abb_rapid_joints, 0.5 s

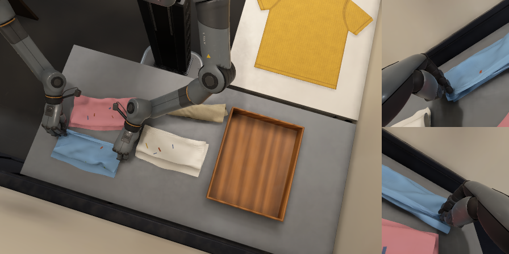R joints 34 54 -89 78 -51 -35 149, 558 -211 32, 36 16 -92, 93 -2 36, 0, tips 16 44 123, 24 52 125, 6 48 125, -13 48 121. L joints 41 31 -97 72 -32 -49 133, 565 37 26, 37 -14 -92, -93 1 -38, 0, tips 11 -50 119, 23 -38 120, 6 -56 128, -13 -48 121. Torso joints 819. Base. Camera 603 350 1165, -19 -6 -98, -30 95 0
T_ROB_R: MoveAbsJ [33.7,54.3,-89.5,77.8,-51.2,-35.0,148.9], vmax, fine, tool0;
T_ROB_R: g_MoveTo 0.0;
T_ROB_R: Set_thumb [15.9,44.0,123.0];
T_ROB_R: Set_index [23.9,51.5,125.0];
T_ROB_R: Set_middle [5.6,48.3,124.5];
T_ROB_R: Set_ring [-12.7,48.4,121.2];
T_ROB_L: MoveAbsJ [41.3,31.1,-97.1,71.9,-32.1,-49.3,132.9], vmax, fine, tool0;
T_ROB_L: g_MoveTo 0.0;
T_ROB_L: Set_thumb [10.6,-50.2,119.5];
T_ROB_L: Set_index [22.7,-38.1,119.5];
T_ROB_L: Set_middle [5.6,-56.0,127.9];
T_ROB_L: Set_ring [-12.7,-48.4,121.1];
Set_torso [819.2];
Set_base [0.0,0.0,0.0];

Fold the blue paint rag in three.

T_ROB_R: MoveAbsJ [33.7,54.9,-89.5,78.9,-50.1,-34.9,147.8], vmax, fine, tool0;
T_ROB_R: g_MoveTo 31.2;
T_ROB_R: Set_thumb [17.2,23.1,123.6];
T_ROB_R: Set_index [26.0,70.0,124.7];
T_ROB_R: Set_middle [5.6,69.9,124.4];
T_ROB_R: Set_ring [-14.7,68.9,120.7];
T_ROB_L: MoveAbsJ [41.3,31.8,-97.0,73.6,-30.6,-49.5,131.4], vmax, fine, tool0;
T_ROB_L: g_MoveTo 40.6;
T_ROB_L: Set_thumb [20.1,-12.8,124.3];
T_ROB_L: Set_index [26.1,-77.4,124.6];
T_ROB_L: Set_middle [5.6,-69.0,124.5];
T_ROB_L: Set_ring [-14.7,-68.5,120.6];
